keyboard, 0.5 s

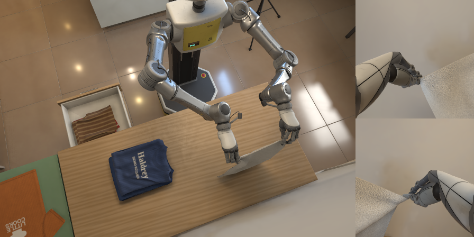R 260 1189 216, 21 77 -60, 6 -62 -78, 0, tips 19 55 131, 28 61 137, 6 48 131, -11 51 132. L 505 1185 303, 5 76 -65, -26 64 73, 0, tips 18 -46 135, 30 -54 136, 6 -54 135, -11 -51 132. Base. Camera 2459, 0 94 33, 100 0 0

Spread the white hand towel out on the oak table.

R> d22 f7 s62 k3 l1 L> d22 f7 s62 k3 l1
